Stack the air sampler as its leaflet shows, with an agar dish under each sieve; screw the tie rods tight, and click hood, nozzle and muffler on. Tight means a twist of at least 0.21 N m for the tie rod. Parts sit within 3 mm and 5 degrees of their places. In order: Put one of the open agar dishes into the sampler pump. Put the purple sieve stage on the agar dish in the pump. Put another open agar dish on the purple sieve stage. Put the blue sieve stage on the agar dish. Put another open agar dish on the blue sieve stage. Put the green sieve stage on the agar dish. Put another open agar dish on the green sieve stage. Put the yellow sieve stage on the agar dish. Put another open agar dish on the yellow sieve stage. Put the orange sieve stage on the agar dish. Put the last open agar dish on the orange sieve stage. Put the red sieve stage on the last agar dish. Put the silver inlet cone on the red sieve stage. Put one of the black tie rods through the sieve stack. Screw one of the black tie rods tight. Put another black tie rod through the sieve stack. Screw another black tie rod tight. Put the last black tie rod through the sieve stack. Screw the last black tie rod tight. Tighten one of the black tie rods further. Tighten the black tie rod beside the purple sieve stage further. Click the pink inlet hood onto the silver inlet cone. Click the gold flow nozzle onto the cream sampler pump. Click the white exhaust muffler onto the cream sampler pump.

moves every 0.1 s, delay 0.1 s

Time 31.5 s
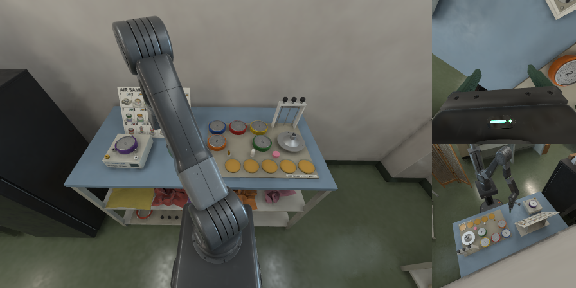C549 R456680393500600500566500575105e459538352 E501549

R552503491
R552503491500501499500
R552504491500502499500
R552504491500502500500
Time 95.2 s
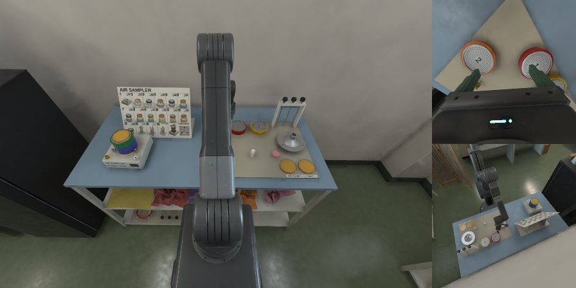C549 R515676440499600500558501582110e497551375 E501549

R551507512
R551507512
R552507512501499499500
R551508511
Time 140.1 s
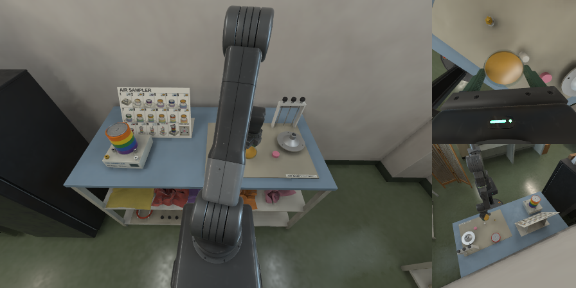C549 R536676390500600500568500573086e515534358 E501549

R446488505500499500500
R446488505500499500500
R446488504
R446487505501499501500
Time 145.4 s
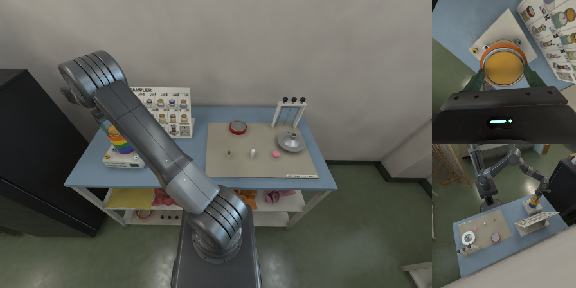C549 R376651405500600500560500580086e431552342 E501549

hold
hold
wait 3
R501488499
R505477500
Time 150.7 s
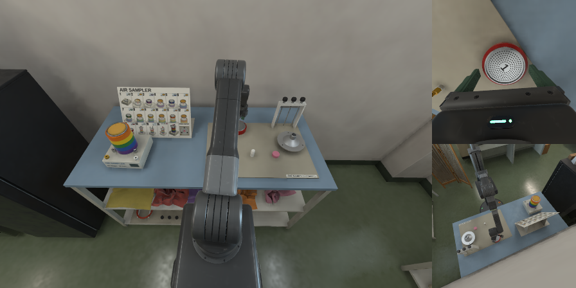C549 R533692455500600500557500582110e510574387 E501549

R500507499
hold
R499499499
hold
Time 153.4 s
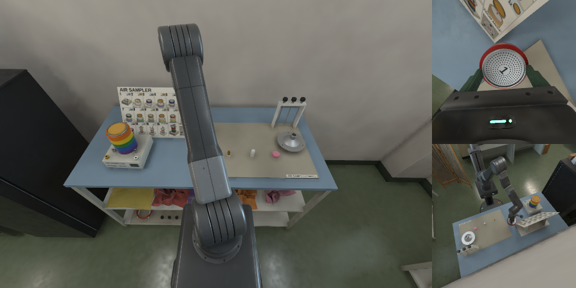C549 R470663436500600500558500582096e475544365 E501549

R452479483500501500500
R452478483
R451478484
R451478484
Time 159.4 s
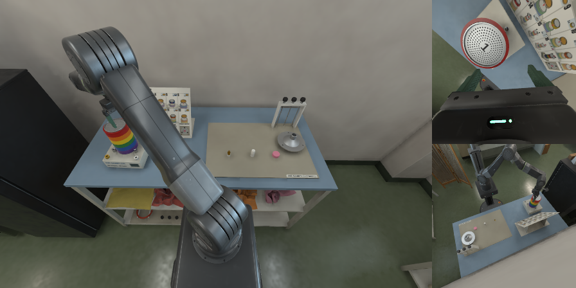C549 R394639407500600500558500581105e442540340 E501549

R554508503
R555508503500499500500
R555507503500498499500
R555507503
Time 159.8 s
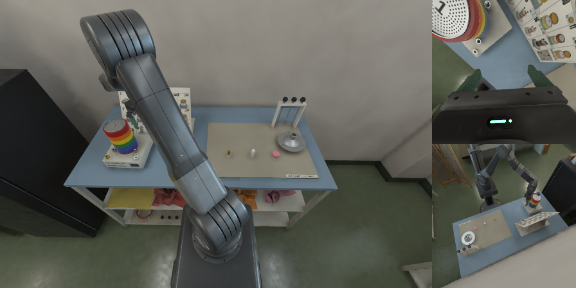C549 R417643409499600500556500583105e453533341 E501549

R555508503500499500500
R555508503500498500500
R555507503
R555508503
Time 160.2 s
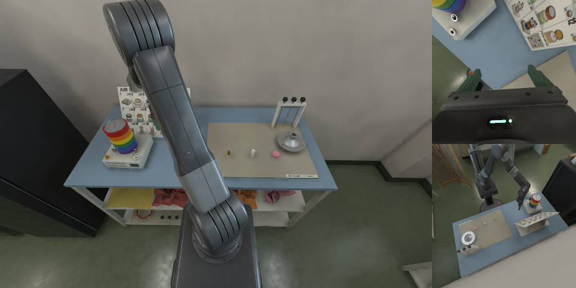C549 R440647410499600500554500584105e463529343 E501549

R555508503500499499500
R555508503500498499500
R555508503501498500500
R555508503501498500500
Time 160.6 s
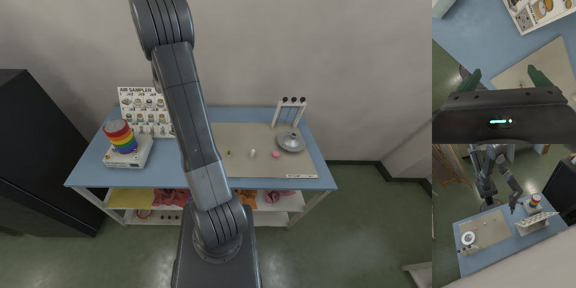C549 R464651412500600500552500585105e473528346 E501549

R555507503
R554508504500499499500
R554508503500498499500
R554508503500498500500
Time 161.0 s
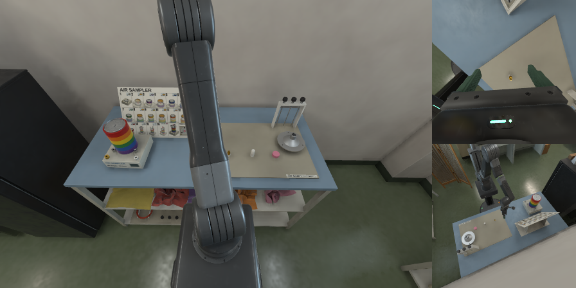C549 R487655414500600500550500587105e484528350 E501549

R555508503500498500500
R555508504
R554508503500499499500
R554508503500499499500
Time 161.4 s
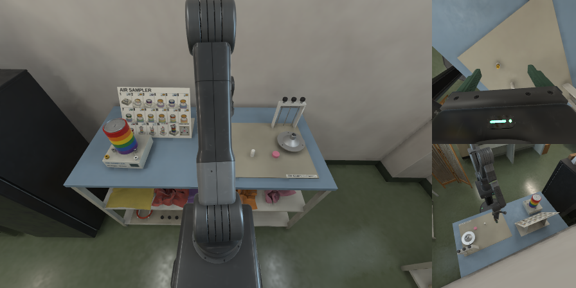C549 R511658416499600500548501588105e495530355 E501549

R554508503500498499500
R554508503
R554508504501498500500
R554508503
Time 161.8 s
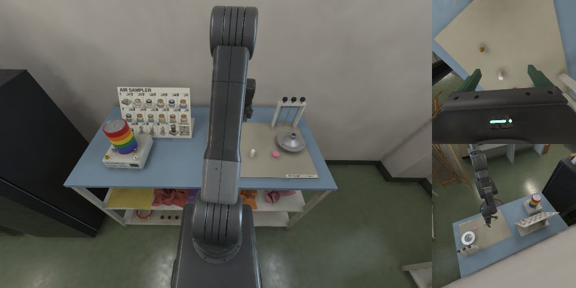C549 R534662417500600500546501589105e508534359 E501549

R554508503500499500500
R553508503500498499500
R553508503
R553508503500499499500
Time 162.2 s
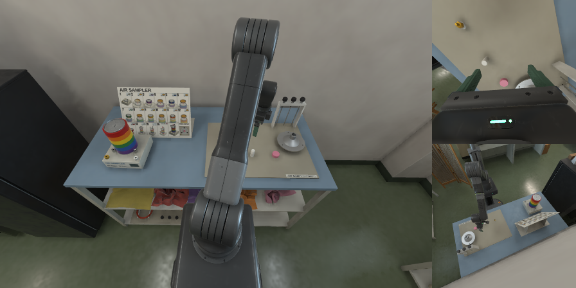C549 R557666419500600500543500590105e521541363 E501549

R554508504500499500500
R554508504500498500500
R553508503501498499500
R553508503501498499500
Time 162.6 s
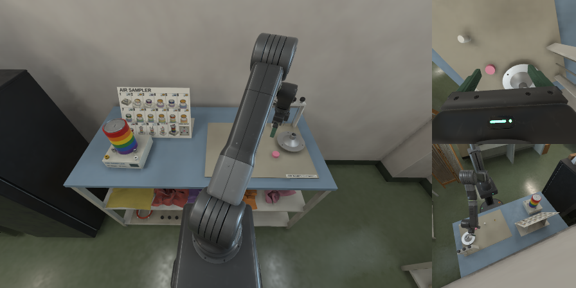C549 R580670421499600499541501591105e535549366 E501549

R552508503
R550510503500499499500
R545511503500499499500
R532512502
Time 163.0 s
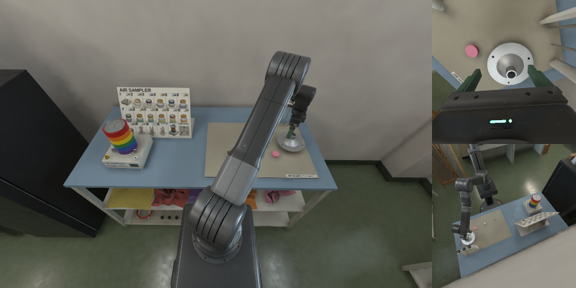C549 R603674423500600500539500592105e547561368 E501549

R517512500
R506507499
hold
hold
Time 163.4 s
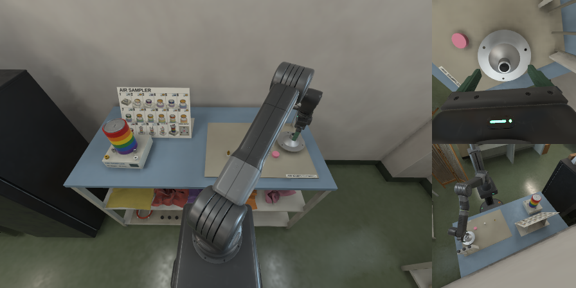C549 R610678423500600500539500592105e553569369 E501549

hold
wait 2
R497499500
hold
R498498500500499500500
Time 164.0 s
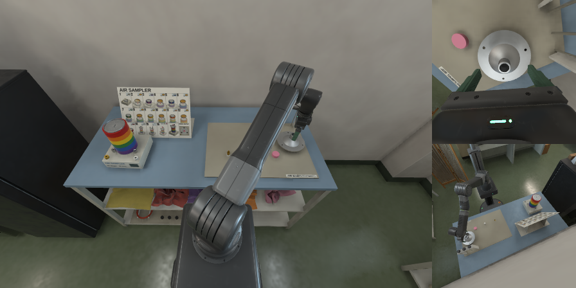C549 R609678423500600500539500592105e553569369 E501549

R499498499
hold
R499500499500500500460
R499501499500500500460
R499503499500500500460
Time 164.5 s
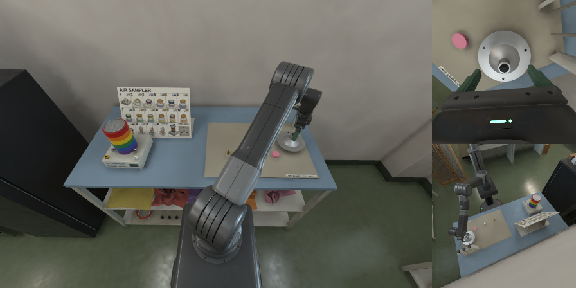C549 R609678423500600500538500592105e553569369 E501549

R499504499501500500460
R500504500501500500466
R500504500
R499504499
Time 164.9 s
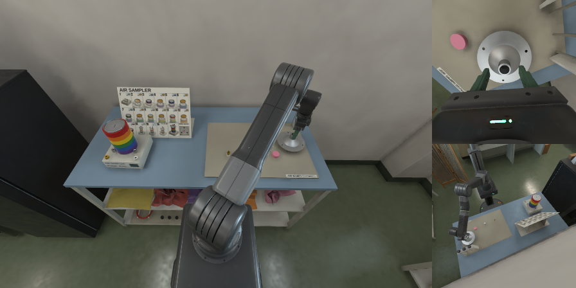C549 R609680423500600500538500592065e553570369 E501549

R499504499
R499504499
R500505499
R500505499
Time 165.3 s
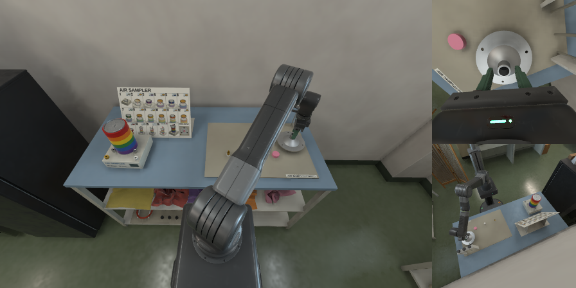C549 R609683423500600500538500592048e554571370 E501549

R499504499
R499504500
R499504500
R500504499
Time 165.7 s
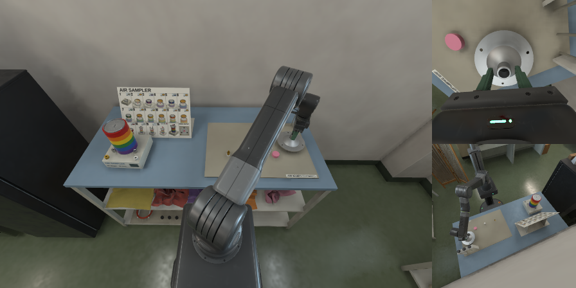C549 R610685424500600500538500592048e554573371 E501549

hold
R499500499
hold
hold
R499499499500500500474
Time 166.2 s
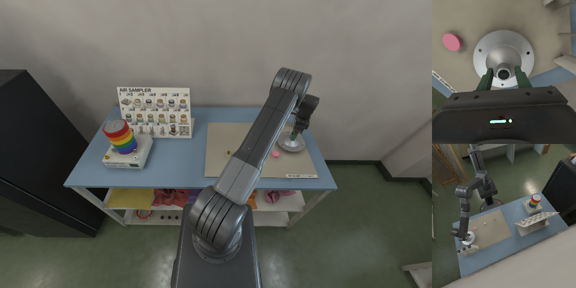C549 R610686424500600500538500592048e554574371 E501549

hold
hold
hold
hold
hold
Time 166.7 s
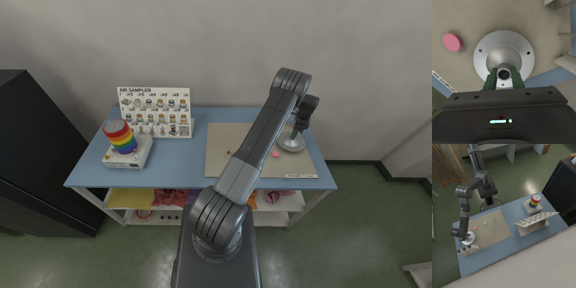C549 R610686424500600500538500592030e555574371 E501549

R499498499
R495491499500500500492
R489483498
R474477498
R459476497
R450478496
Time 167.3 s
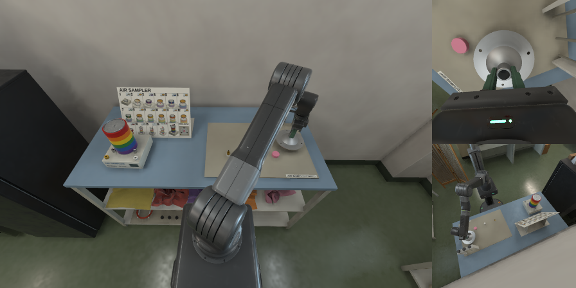C549 R604681423500600500538500592030e551568370 E501549

R448482495500501500500
R448484495
R447483495
R447483495
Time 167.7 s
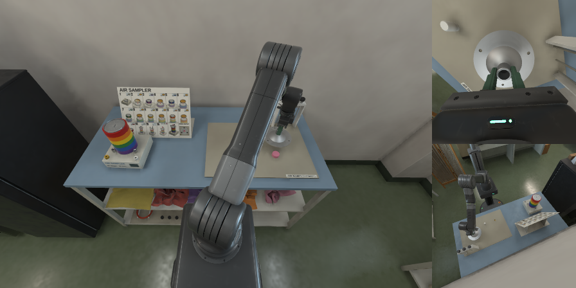C549 R583674422500600500539500592030e538554368 E501549

R447484495
R447484495
R447483495
R448483495
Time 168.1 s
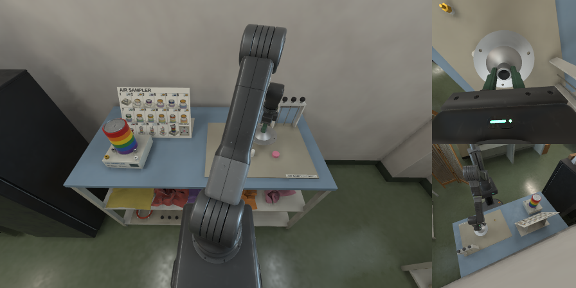C549 R560668420500600500539500592030e525543364 E501549

R448484495
R447484495
R447484495
R448483495500501500500
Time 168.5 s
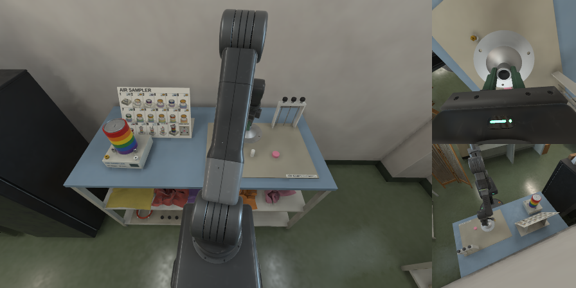C549 R538661418500600500539500592030e511535360 E501549

R448484495
R448484495
R448484495
R448484495
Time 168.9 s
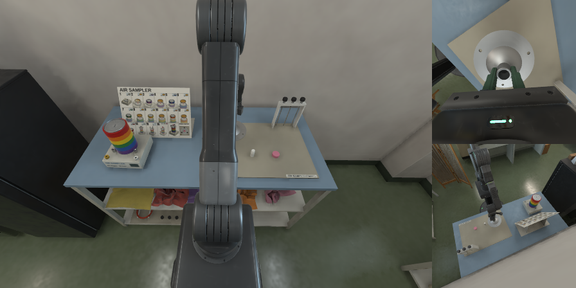C549 R516655416500600500540499592030e499529354 E501549

R448484496
R448484496
R448484495
R448483495
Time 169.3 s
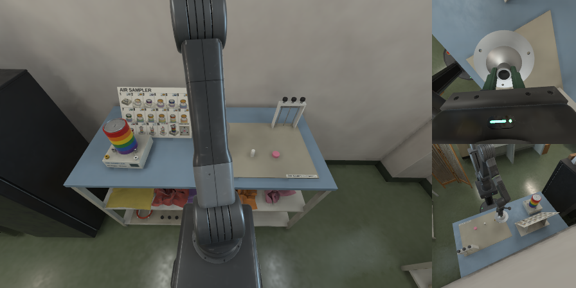C549 R493649415500600500540500592030e488526348 E501549

R448484495
R448484496
R449484496
R449484495500501501500
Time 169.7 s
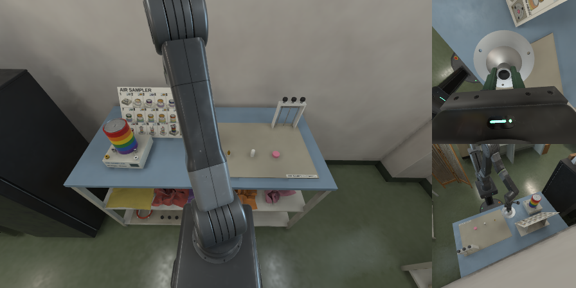C549 R471643413501600500540500592030e479524342 E501549

R449484495
R448484495
R449484496
R449484495
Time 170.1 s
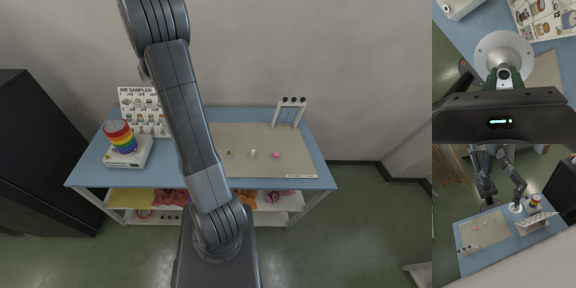C549 R448636411500600500541500591030e471524339 E501549

R449484495
R449483495500500500500
R449484495
R449484495
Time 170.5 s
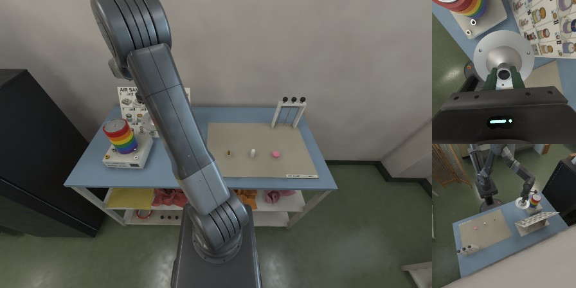C549 R426630409500600500541500591030e462526337 E501549

R450484495
R450483495
R449484495
R448487495
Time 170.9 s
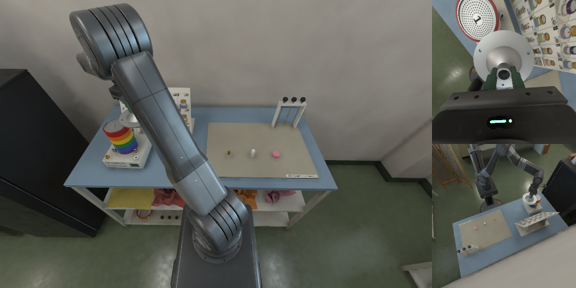C549 R404624408501600500541500591030e452531336 E501549

R449491495
R454503496500501501500
R462515496
R477520497
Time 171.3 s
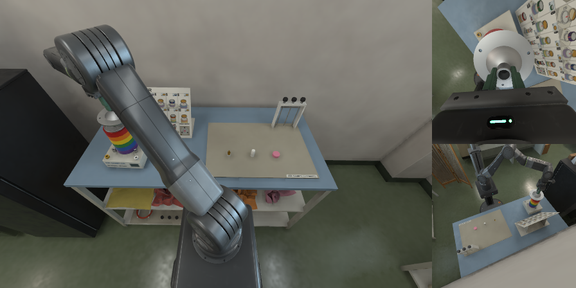C549 R382621406500600500542500591030e440539337 E501549

R491517498
R500509499
hold
hold
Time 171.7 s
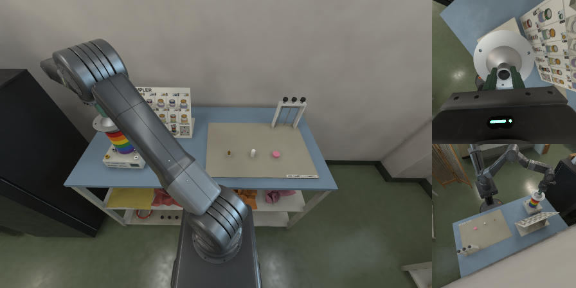C549 R375629405500600500542500591030e435545339 E501549

hold
hold
R502498499
R503498499
R503498499
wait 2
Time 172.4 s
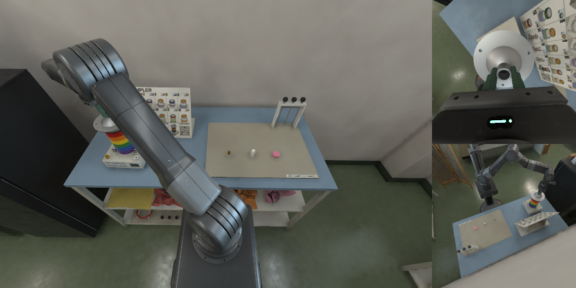C549 R376629406500600500542500591030e435544339 E501549

hold
R502499499
R502501499
R501502499
R501502499
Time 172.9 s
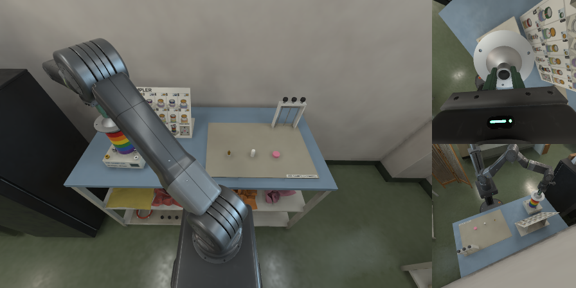C549 R376630406500600500542500591030e435544339 E501549

R501502498
R501502498
R501501499
hold
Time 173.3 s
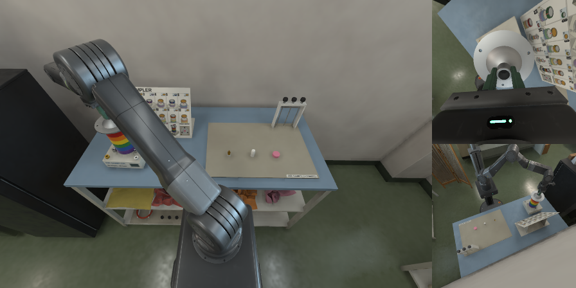C549 R376632405500600500542500591030e435545339 E501549

hold
R502500499500500500515
R502500499500500500513
hold
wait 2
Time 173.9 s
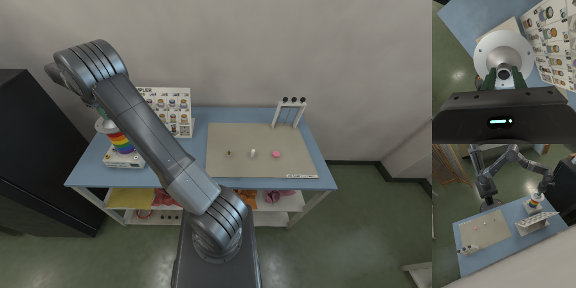C549 R376632406500600500542500591043e435545339 E501549

hold
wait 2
R501488498
R502475499500501500500
R508462500501505501500
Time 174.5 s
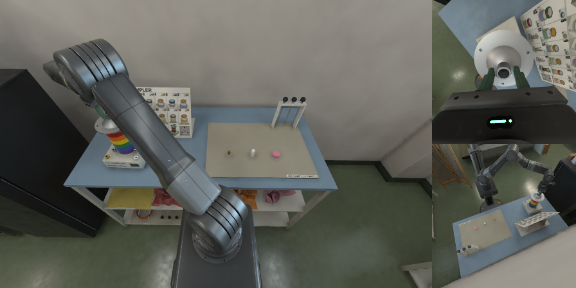C549 R376629405500600500542500591043e435545339 E501549

R516457503501508502500
R530460506501510502500
R541470509501511502500
R549482511501511502500
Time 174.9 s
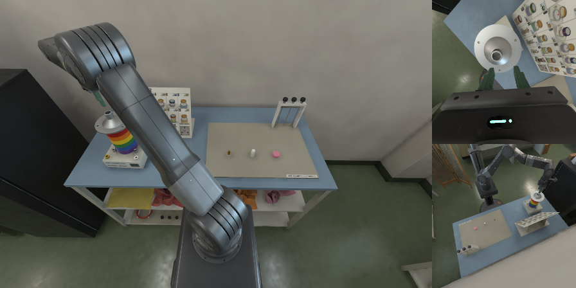C549 R385613408497600502553500585043e442537337 E501549

R552492511501510501500
R553500512502511501500
R553504512502511502500
R554506512502511502500
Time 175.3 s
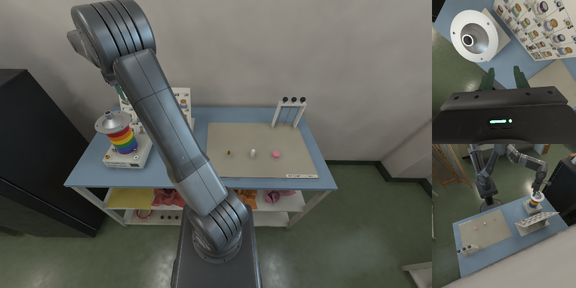C549 R407611413495600504566500575043e455528335 E501549

R554506512502511501500
R553506512502510501500
R553507512502510501500
R554507511502511501500
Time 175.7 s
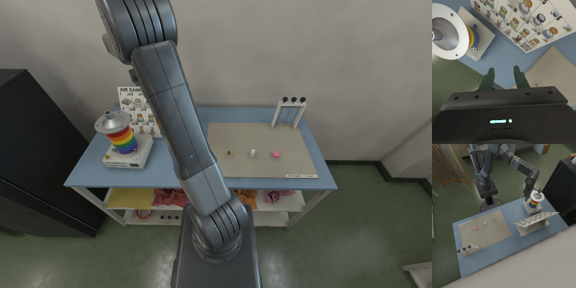C549 R429614419493599508577500564043e467523335 E501549

R554506511502511501500
R553506512502511501500
R553507512502511501500
R554507512502511501500
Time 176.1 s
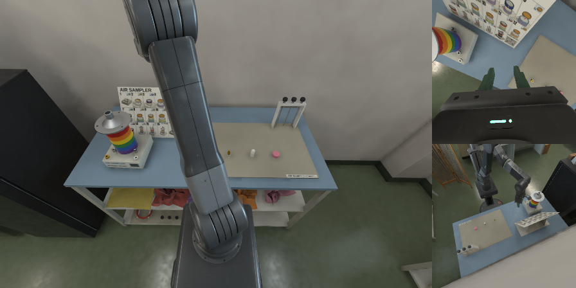C549 R452617425493599511587500550043e476521336 E501549

R554507512502511501500
R553507512502511500500
R553507511503510500500
R553506512503510500500
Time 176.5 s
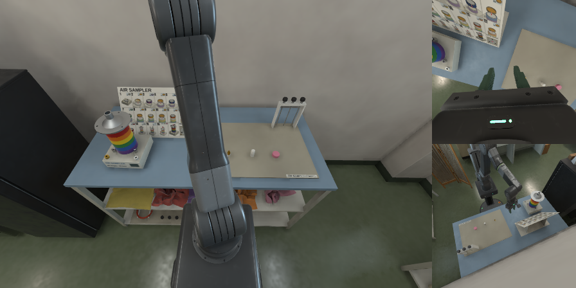C549 R475621430494599515593500535043e484521338 E501549

R554506512502511500500
R554507512502511500500
R554507512503511500500
R553507512503511500500
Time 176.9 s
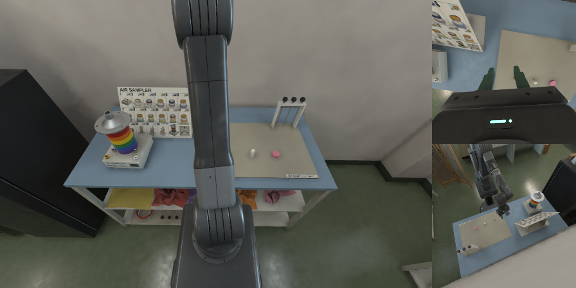C549 R498624436496598519598500520043e492522342 E501549

R553507512503511500500
R553507512503511500500
R553507512502511500500
R553507512502511500500
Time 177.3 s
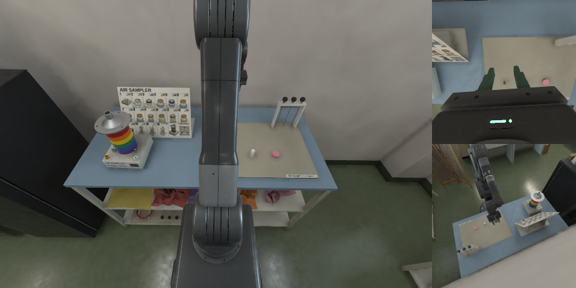C549 R521627441499597523600500504043e500525348 E501549

R553507512503511499500
R553507511503511499500
R553507511503511499500
R553507512503511499500
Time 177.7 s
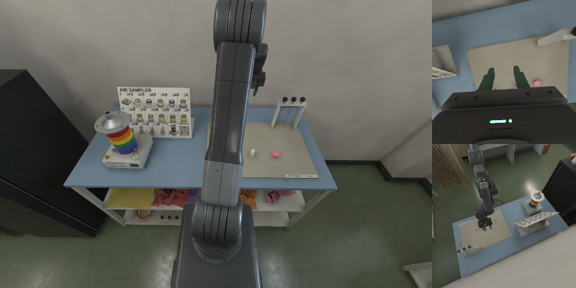C549 R544631447503596526599500488043e510530354 E501549

R553506512502510499500
R553506512502510499500
R553507512503511499500
R553507512503511499500
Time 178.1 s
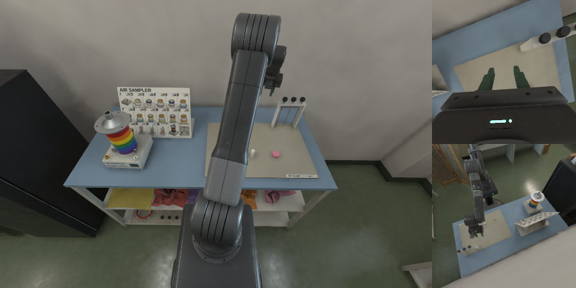C549 R567634452508596529596500472043e520538361 E501549

R553507511503511499500
R550508511502510499500
R544510510502509498500
R531512507502507498500
